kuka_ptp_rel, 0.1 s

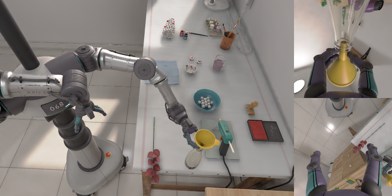R joints 150 -4 56 85 -23 -76 -31, 273 38 323, 0 0 -100, 0 100 0, 83, tips 0 -50 96, 8 49 97, -8 49 97. L joints 94 41 31 60 108 -53 106, 543 299 198, 94 -31 12, 31 95 1, 13, tips 0 12 96, 8 -12 97, -8 -12 97. Torso joints 306. Camera 629 -45 869, -44 41 -80, 67 74 0

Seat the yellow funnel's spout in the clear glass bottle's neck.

L: PTP_REL {A1 -0.22, A2 -0.11, A3 0.03, A4 -0.31, A5 -0.03, A6 -0.06, A7 0.16}
L: GRIP(11.0)
L: SET_thumb({thumb_x 0.0, thumb_y 3.1, thumb_z 1.0})
L: SET_index({index_x 0.0, index_y -3.0, index_z 1.0})
L: SET_middle({middle_x 0.0, middle_y -3.1, middle_z 1.0})
